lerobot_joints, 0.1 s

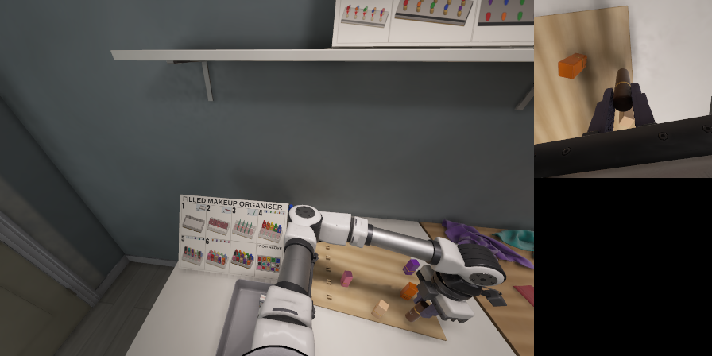R joints 4 81 88 106 98 94 -19, 506 -409 124, 0 0 -100, -100 1 0, 22. Torso joints 683. Base. Camera 258 9 712, 82 8 -57, 10 -99 0
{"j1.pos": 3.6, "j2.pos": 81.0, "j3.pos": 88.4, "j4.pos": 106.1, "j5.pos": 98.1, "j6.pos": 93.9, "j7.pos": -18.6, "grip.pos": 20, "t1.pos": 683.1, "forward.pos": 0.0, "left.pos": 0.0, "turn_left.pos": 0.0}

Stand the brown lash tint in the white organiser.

{"j1.pos": 3.4, "j2.pos": 84.5, "j3.pos": 83.3, "j4.pos": 106.4, "j5.pos": 93.2, "j6.pos": 98.0, "j7.pos": -18.5, "grip.pos": 0, "t1.pos": 682.4, "forward.pos": 0.0, "left.pos": -0.2, "turn_left.pos": 0.0}
